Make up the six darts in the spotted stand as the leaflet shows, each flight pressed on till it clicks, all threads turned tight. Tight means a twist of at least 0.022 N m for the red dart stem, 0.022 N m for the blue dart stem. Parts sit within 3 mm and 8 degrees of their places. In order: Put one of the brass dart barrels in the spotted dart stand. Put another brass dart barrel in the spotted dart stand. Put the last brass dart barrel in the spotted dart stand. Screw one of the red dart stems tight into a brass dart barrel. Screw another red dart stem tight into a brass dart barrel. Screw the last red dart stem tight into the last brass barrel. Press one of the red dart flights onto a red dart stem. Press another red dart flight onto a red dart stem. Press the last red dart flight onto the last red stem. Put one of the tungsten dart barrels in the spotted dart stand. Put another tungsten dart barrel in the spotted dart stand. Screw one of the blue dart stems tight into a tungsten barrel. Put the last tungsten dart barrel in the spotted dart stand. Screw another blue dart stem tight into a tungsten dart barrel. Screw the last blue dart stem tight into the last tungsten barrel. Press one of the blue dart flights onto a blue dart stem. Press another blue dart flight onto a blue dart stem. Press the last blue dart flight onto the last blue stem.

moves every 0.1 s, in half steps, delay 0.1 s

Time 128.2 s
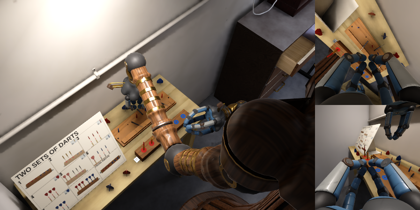C557 R547830434406501465477571567015t500483679i517500679m500517679r483500679e677761410 L487818454501600498425502566015t500517679i517499679m500483679r483500679e528754361

L496582517504524501500
L497558508503514502500
L499536502503506502500
L502520497
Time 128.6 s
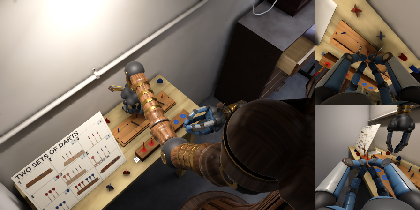C557 R547830434406501465477571567015t500483679i517500679m500517679r483500679e676761410 L486834459500600498436501577015t500517679i517499679m500483679r483500679e526752364

L502508494
hold
hold
hold
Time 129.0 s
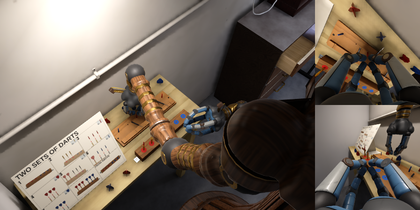C557 R547830434406501465477571567015t500483679i517500679m500517679r483500679e676761410 L486836458500600499436500577015t500517679i517499679m500483679r483500679e526752363

L501510496
L502522494
L502530497
L501532498
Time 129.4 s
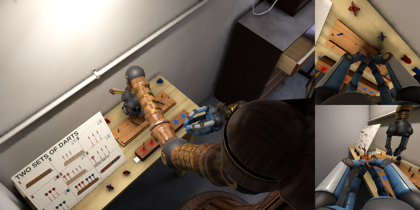C557 R547830434406501465477571566015t500483679i517500679m500517679r483500679e676761410 L486839458500600499436500577015t500517679i517499679m500483679r483500679e526752363

L501528496
L501518496e504498508
L499508497
hold
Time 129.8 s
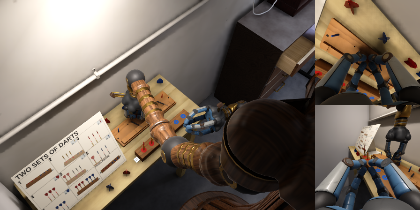C557 R547830434406501465477571566015t500483679i517500679m500517679r483500679e677761410 L486845458500600499436500577015t500517679i517499679m500483679r483500679e527752365

hold
Lt500498500i498501500m500503500r503500500
Lt500495500i496501500m500505500r506500500
Li495500500
Lt500495500i495500500m500505500r506500499
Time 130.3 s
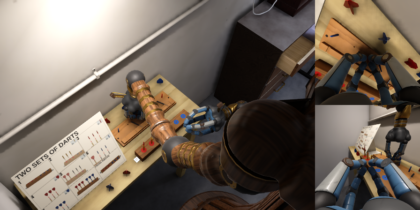C557 R547830434406501465477571566015t500483679i517500679m500517679r483500679e677761410 L486845458500600500436500577009t500514679i515500679m500486679r486500680e527752365

Lt500495500i495500500m500505500r506500499
Lt500495500i494500500m500506500r507500499
Lt500494499i493500499m500507499
Lt500497498i495500497m500506497r505500497
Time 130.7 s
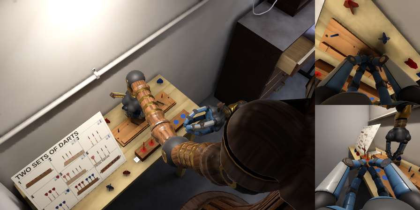C557 R547830434406501465477571566015t500483679i517500679m500517679r483500679e676761410 L486845458500600500436500577001t500510680i511500680m500489681r490500680e527752364

L501500496t500494495i490500493m500511492r510500493
Lt500490493i485500489m500516488r516499489
Li485500490m500516490
Lm500515491r514499491
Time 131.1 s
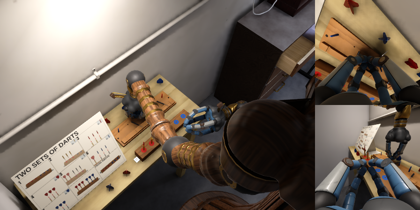C557 R547830434406501465477571566015t500483679i517500679m500517679r483500679e676761410 L486845458500600500436500577000t500509678i510500679m500491679r492501678e527752364

hold
hold
L499484497m501515491
L501470496500494500500
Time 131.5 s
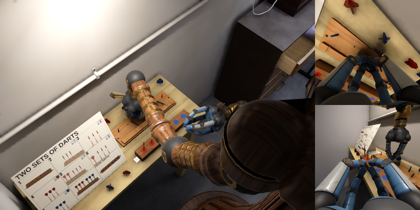C557 R547830434406501465477571566015t500483679i517500679m500517679r483500679e677761410 L486845458500600499436500577000t500509678i510500679m500490679r492501678e527752364

L505468489500470500500
L509474484500442500500
L509480480500422500500
L510486475500410500500
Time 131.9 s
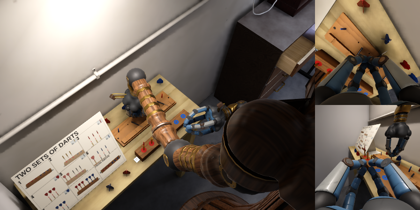C557 R547830434406501465476571566015t500483679i517500679m500517679r483500679e676761410 L487838456500600500416500554000t500509678i510500679m500490679r492501678e530755361

L512488476500404500500
L513488475500404500500
L510488475500404500500
L513488475500404500500
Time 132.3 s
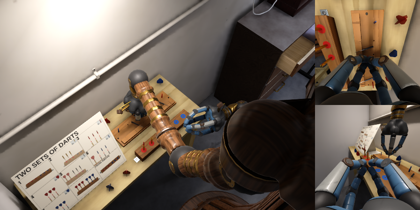C557 R547830434406501465476571566015t500483679i517500679m500517679r483500679e676761410 L490836451499600500401499485000t500509678i510500679m500490679r492501678e535758356

L512488476500406500500
L510488475500406500500
L513488475500404500500
L513488475500404500500
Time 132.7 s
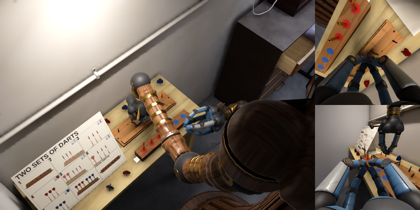C557 R547830434406501465476571566015t500483679i517500679m500517679r483500679e676761410 L492833445499600500444500417000t500509678i510500679m500490679r492501678e539760352

L513488475498404499500
L510488475498404499500i485498492
L510490475500404500500
L513488475500404500500
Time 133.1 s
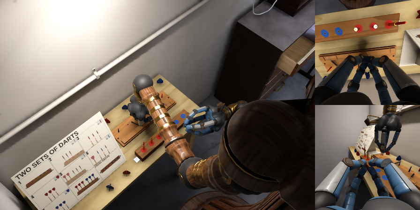C557 R547830434406501465476571566015t500483679i517500679m500517679r483500679e676761410 L495831441499600499505499400000t500509678i510500679m500490679r492501678e543762348

L512486476501406498500e518504488
L512488476501406498500
L513488475500404500500i485500490
L511488474500404500500
